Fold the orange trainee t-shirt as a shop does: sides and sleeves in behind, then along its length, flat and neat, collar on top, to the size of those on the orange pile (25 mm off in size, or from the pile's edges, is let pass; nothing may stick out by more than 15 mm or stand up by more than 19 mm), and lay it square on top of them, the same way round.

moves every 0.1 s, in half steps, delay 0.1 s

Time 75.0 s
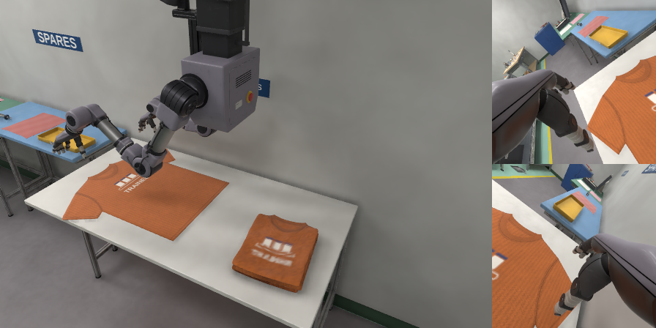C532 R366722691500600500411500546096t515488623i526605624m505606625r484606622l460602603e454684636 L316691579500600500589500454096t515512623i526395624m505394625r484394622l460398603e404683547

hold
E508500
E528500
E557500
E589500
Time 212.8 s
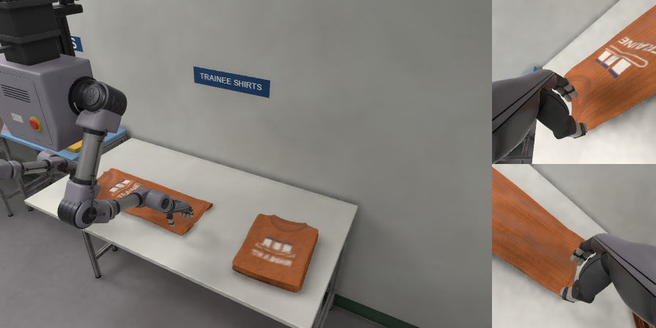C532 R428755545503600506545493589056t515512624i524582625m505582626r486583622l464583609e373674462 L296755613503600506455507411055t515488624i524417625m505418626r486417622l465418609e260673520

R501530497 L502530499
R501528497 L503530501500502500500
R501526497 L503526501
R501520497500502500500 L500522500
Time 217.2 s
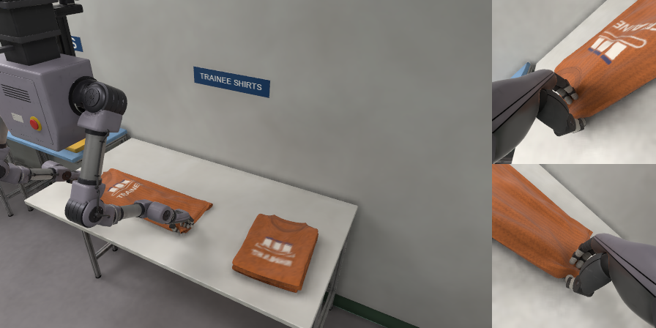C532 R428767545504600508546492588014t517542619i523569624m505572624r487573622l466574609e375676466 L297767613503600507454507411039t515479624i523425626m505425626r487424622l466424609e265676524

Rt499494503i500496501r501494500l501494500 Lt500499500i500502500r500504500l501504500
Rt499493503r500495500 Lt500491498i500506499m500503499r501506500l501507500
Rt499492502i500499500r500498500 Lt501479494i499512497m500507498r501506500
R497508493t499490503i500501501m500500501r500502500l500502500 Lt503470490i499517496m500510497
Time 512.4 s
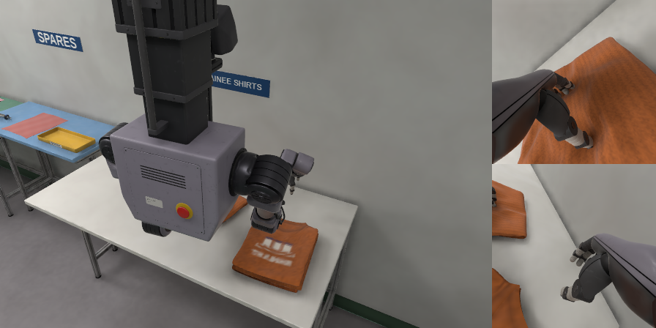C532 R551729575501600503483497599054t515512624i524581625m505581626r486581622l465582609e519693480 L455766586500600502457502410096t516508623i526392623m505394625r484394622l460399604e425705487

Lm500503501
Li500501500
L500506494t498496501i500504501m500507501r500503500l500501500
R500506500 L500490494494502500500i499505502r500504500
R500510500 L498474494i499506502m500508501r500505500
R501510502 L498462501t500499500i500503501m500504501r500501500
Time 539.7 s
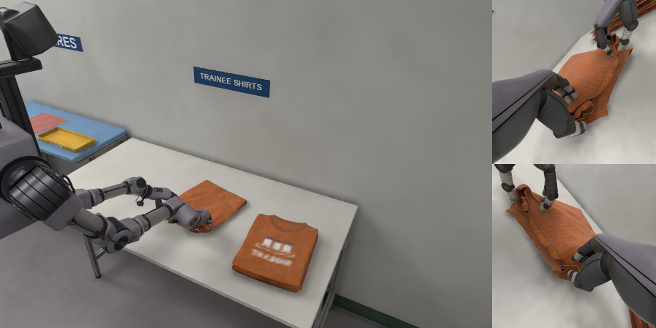C532 R451766545510599512516486598003t516545621i522562625m505562625r488557622l470557609e395695458 L414765575524597509409526467046t514484624i523423625m505423625r486422622l465422610e333697506

L506502501
L506504501t501499500
L506504501
L506504498
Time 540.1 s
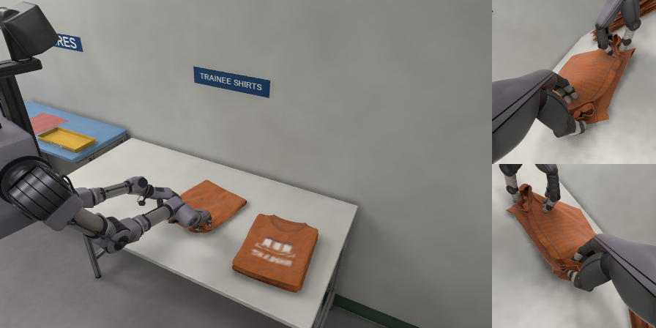C532 R451766545510599512516486598003t516545621i522562625m505562625r488557622l470557609e395694458 L415765576524597509409526467046t515484624i523423625m505423625r486422622l465422610e334696507

L506504498
L504504499
hold
L500504497
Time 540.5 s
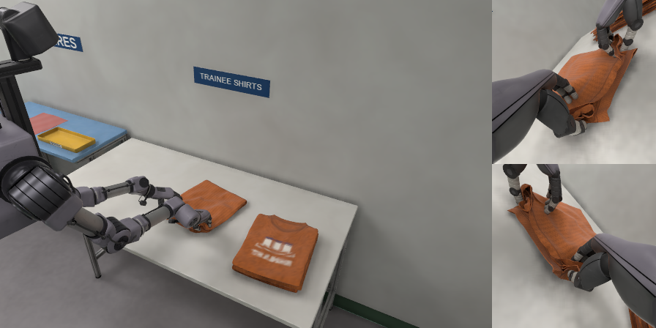C532 R451766545510599512516486598003t516545621i522563625m505562625r488557622l470557609e395694458 L416765576524597509409526467046t515484624i523423625m505423625r486422622l465422610e335695508

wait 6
L500506497500500503500
L500506497498500507500t500499501
L502508496496500508500
L500508497496500508500t499500501
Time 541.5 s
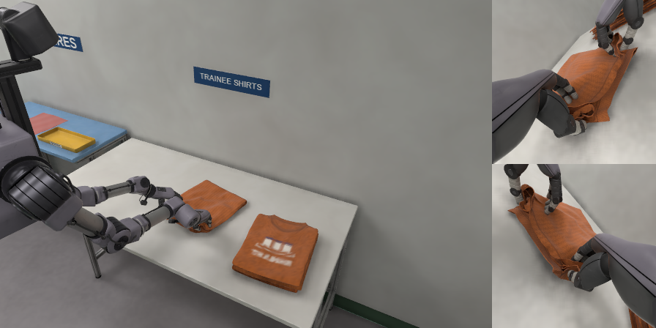C532 R451766545510599512516486598003t516545621i522562625m505562625r488557622l470557609e395694458 L416766576521597508408522467045t516483625i523423625m505423625r486422622l465422610e337694508

L500508497496500508500
L500508497498500510500
L499506496496500508500
hold
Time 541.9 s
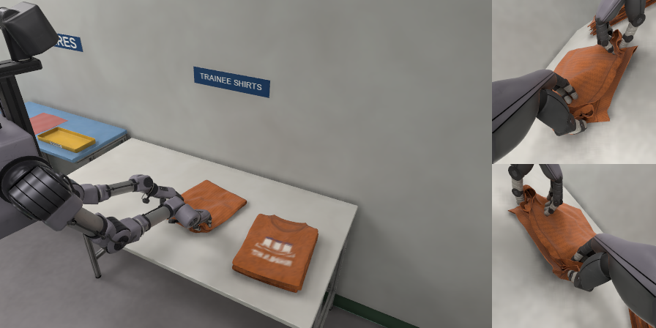C532 R451766545510599512516486598003t516545621i522562625m505562625r488557622l470557609e395695458 L417766576514599506407515467045t515483625i523423625m505423625r486422622l465422610e339692510

Lt499501499
L497506497t500502499
hold
Lt500502500
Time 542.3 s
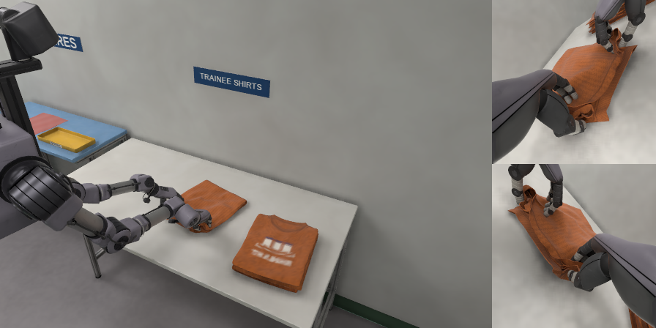C532 R451766545510599512516486598003t516545621i522562625m505562625r488557622l470557609e395694458 L416766576514599505407514467045t515483624i523423625m505423625r486422622l465422610e339692510

Lt500502500
hold
Ll500499500
L497506497t500500501r500503500l500502500
L497506497502500499500t501492499i500504500m500502500r500506500l501506500
L496508495t501481497i499509499m500505499
L496508495500500497500t502470492i499515497m500508498
Lt502472492i499515497m500509498r500504500l501503500
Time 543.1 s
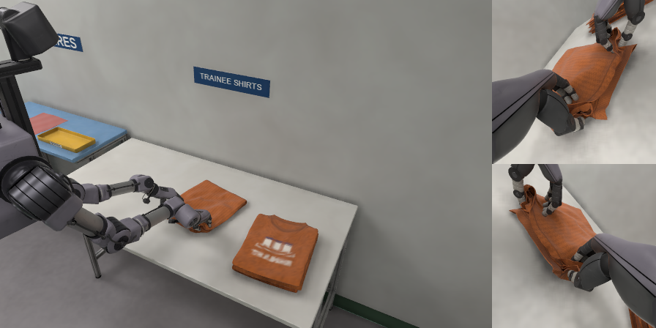C532 R451766545510599512516486598003t516545621i522563625m505562625r488557622l470557609e395694458 L417767576515599506407516467023t516467622i523431624m505427624r487428622l467427610e339692510

L495506497500502497500t501483495i499511498m500509499r500506500l501505500
L495506497502502496500t500495499r501507500l501506500
L495508497502500496500t500503502i500504500m500505500r501507500l501506500
L493508495502500496500t500505502i500503500m500503500r500504500
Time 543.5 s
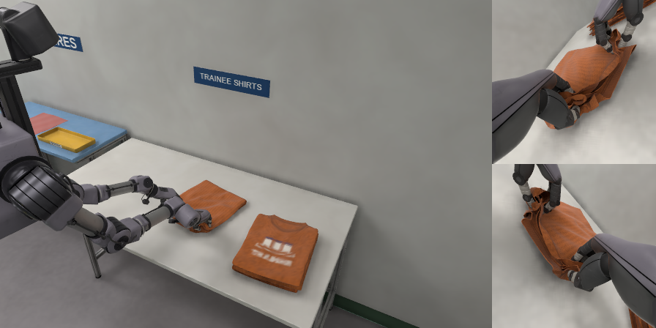C532 R451766545510599512516486598003t516545621i522563625m505562625r488557622l470557609e395694458 L417767576518598507407519468007t517457619i522437624m505433624r487433622l468433610e338693509

L492508496502500496500t499509504i500500501m500501501r500502499l500501500
L492508496501500494500t498513504i500497501m500500501r500499499l500498500
L493508495501500494500t498512503i500496501m500499501l499497500
L493510495t499512502i500496501r500499500
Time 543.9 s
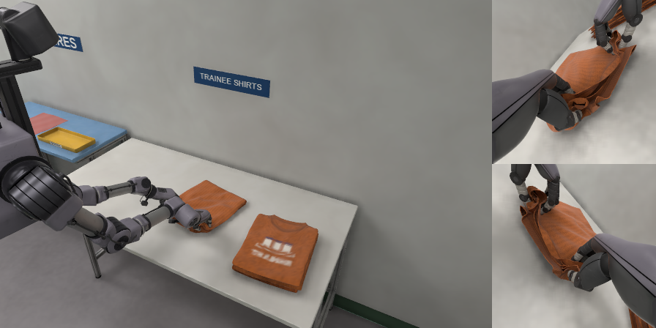C532 R451766545510599512516486598003t516544621i522562625m505562625r488557622l470557609e395694458 L416767576522597509408524468016t516465623i522435625m505433625r487433621l468433610e336694509

Lt499512502r500499500
Lt498514503m500500501
L493510495t498514503
Lt498515503
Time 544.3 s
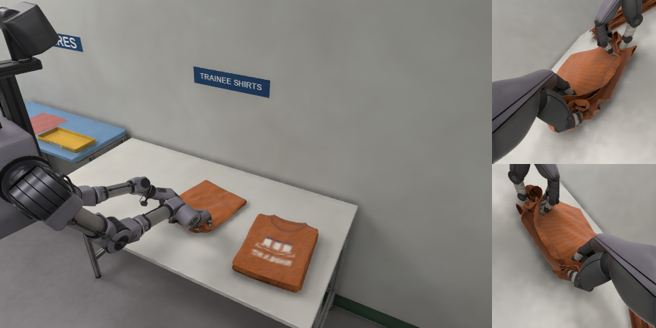C532 R451766545510599512516486598003t516544621i522562625m505562625r488557622l470557609e395694458 L416766577523597509409524468020t516468623i522433625m505433625r487432621l468432610e336694509

Lt498515503i500501500
Lt498515503
L492512494t498516502
Lt498516502
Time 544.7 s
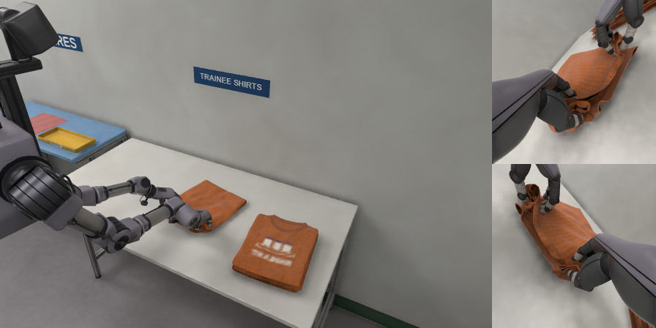C532 R451766545510599512516486598003t516544621i522562625m505562625r488557622l470557609e395694458 L417766577523597509409524468023t515471624i522434625m505433626r487432621l468432610e336694508

Lm500499500
Lt498515502
L491514492500500500500t499505501i500502500m500502500r500502500l500502500
L491512492500500497500t500497499i500503499m500502499r501506500l501505500
L491512492501500494500t501488497i499507498m500504499r501507500l501507500
L492510494502500493500t502479493i499512497m500507498
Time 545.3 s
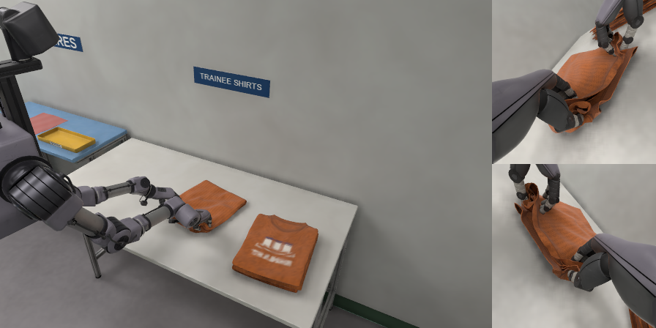C532 R451766545510599512516486598003t516544621i522562625m505562625r488557622l470557609e395695458 L416766576524597509409526468019t515469623i522436625m505434625r488436622l468435610e335695508

L493506495502500493500t503475490i499514495m500508497
L493504495501500494500i499512496m500508497r500503500l500502500
L495506497502500496500i499512496m500508498r500504500l500502500
L495508497502500496500t502483492
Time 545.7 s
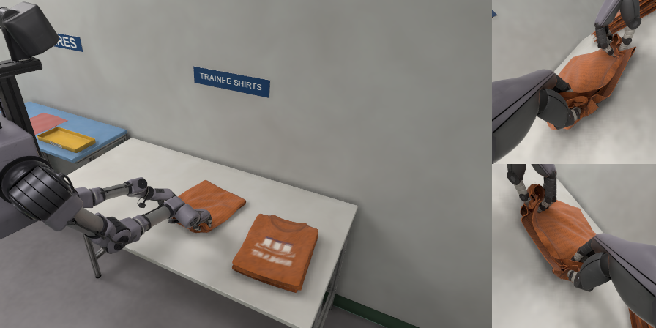C532 R451766545510599512516486598003t516544621i522562625m505562625r488557622l470557609e395695458 L416767576529595511410531468003t516457620i522440624m505438624r488439622l469440610e333696507

Li499513496m500508498r500504499l500502500
Lt502482491i499514495m500508497r500504499l501502500
L495508497t502481491m500509497r500505499l501503500
Li499514495
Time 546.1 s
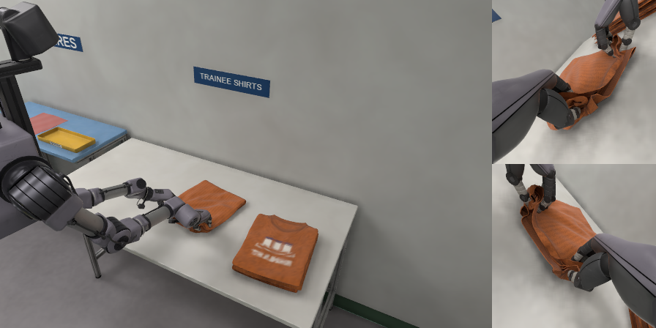C532 R451766545510599512516486598003t516544621i522562625m505562625r488557622l470557609e395694458 L416767576530595512411533468002t516457621i522441624m505439625r488441622l470443610e332697507

hold
Li499515495
Lt502480491
L495510497m500509497r500504499
Li499515494l500501500
L495508497t503479490i499516494m500510497r500505499
L493508495
hold
Lm500510496r501507497l500501500
Li499516494
Lt502478490
hold
Lr500505498
Li499517493
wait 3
R498504494 L495502497
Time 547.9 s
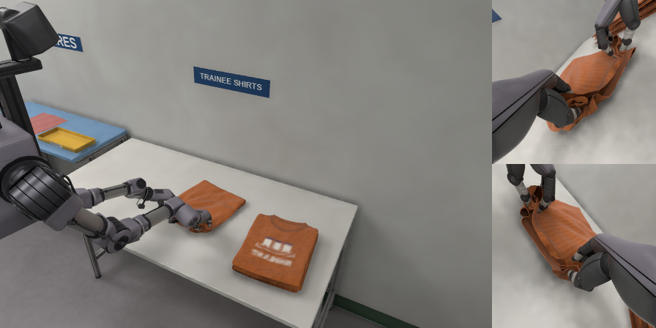C532 R451766545510599512516486598003t516544621i522562625m505562625r488557622l470557609e395694458 L416767576531595512411533468002t516457622i522441625m505440625r488444622l470446610e332697507

R498498494 L495496497
R496490495 L496490498500500503500m500510496
R497484497 L499484498498500504500t503478489l500501500
R500480500 L500478500497502505500
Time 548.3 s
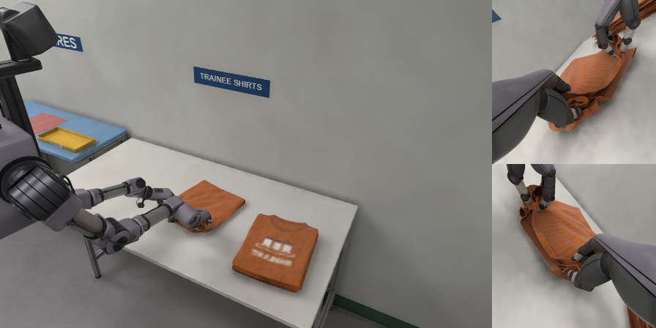C532 R451764544510599512516487598003t516545621i522562625m505562625r488557622l470557609e394695457 L415765576529595511410531468002t516458622i522441625m505441625r489446621l470446610e332697506

R501476502498498501500t502520490 L503474503498502507500
R501474504497498503500 L502472506499502508500
R504472505497498503500 L504472505499502511500
R502474506497496503500 L504472505497502515500
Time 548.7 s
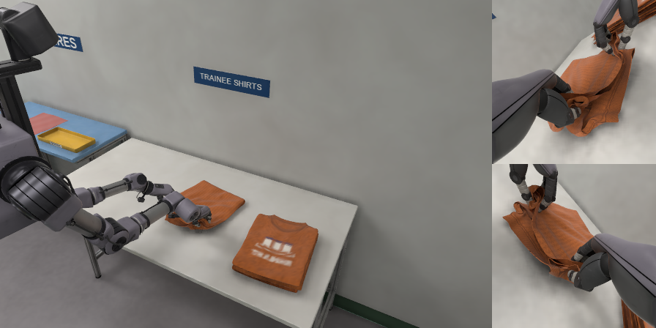C532 R451758545508599510515489598003t516545621i522562625m505562625r488557622l470557609e393695458 L415759576523597509408524470001t516458622i522441625m505442625r489447621l471447610e334696505

R502476506495496504500 L503474503496502517500
R504478505494498502500 L502474506498502517500t502477489
R504478505494498502500 L501478507498502517500
R502482506497498503500 L502482506497502515500
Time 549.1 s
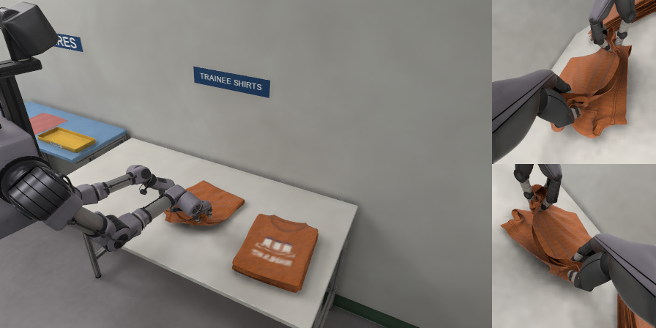C532 R451754546506600507513493599003t516544621i522562625m505562625r488557622l470557609e395693460 L415754577511599507405512471001t516458622i522441625m505442625r489447621l471447610e338694507

R502486506497498503500 L504484505497502513500i499518493
R501492502 L501492502499502508500
hold
hold
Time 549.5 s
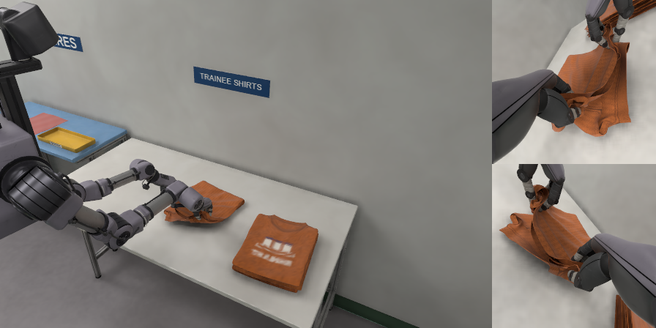C532 R452752546505600505512494599003t516544621i522562625m505562625r488557622l470557609e396693461 L415751578505600506404506472002t516458622i522441625m505442625r489447621l471447610e341692508

R500500500 Lm500510496
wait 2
L500500500
L500498503
hold
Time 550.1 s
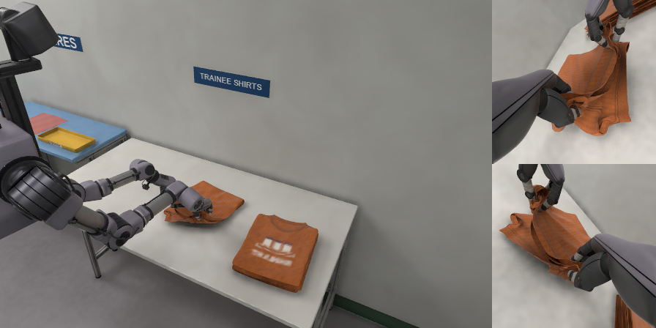C532 R452752546505600505512494599003t516544621i522562625m505562625r488557622l470557609e396692461 L415752578505600506404506472001t516458622i522441625m505442626r489447621l471447610e341692508

hold
hold
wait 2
R500506497503500500500 L500506500500500497500
R499512496506500501500 L500512500501500494500
